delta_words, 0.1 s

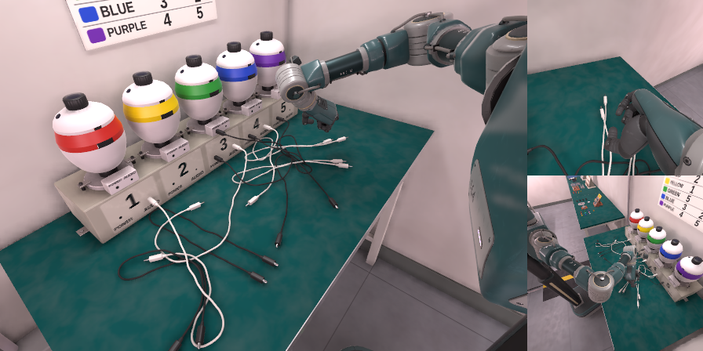R 151 440 795, -6 89 45, 100 6 3, 13, tips 17 27 106, 17 67 108, 6 43 74, -10 40 66, -21 39 60. Base. Camera 538, -2 62 78, 100 3 0

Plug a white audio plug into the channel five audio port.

R right 36 down 14 away 22 cw 17 tipright 1t500500500i500500500m500501500r500500499l500500500 B500500500
